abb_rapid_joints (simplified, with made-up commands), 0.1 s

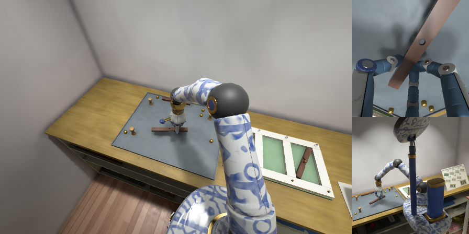R joints -29 48 13 87 -12 47 29, 477 329 69, -1 1 -100, 96 29 0, 14, tips 0 -21 145, 5 10 140, -5 10 140. Torso joints 574. Base. Camera 12 176 773, 60 21 -78, 33 -94 0
MoveAbsJ [-29.4,47.7,12.6,86.5,-11.7,47.0,29.2], v10, fine, tool0;
g_MoveTo 13.7;
Set_thumb [0.0,-21.4,145.0];
Set_index [5.2,10.3,140.4];
Set_middle [-4.9,10.5,139.8];
Set_torso [573.9];
Set_base [0.0,0.0,0.0];

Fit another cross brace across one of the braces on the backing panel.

MoveAbsJ [-22.0,44.3,14.6,92.9,-13.2,45.2,17.7], v400, fine, tool0;
g_MoveTo 16.7;
Set_thumb [0.0,9.9,125.6];
Set_index [-17.8,-10.7,116.4];
Set_middle [16.8,-9.7,117.0];
Set_base [0.0,-0.1,0.0];
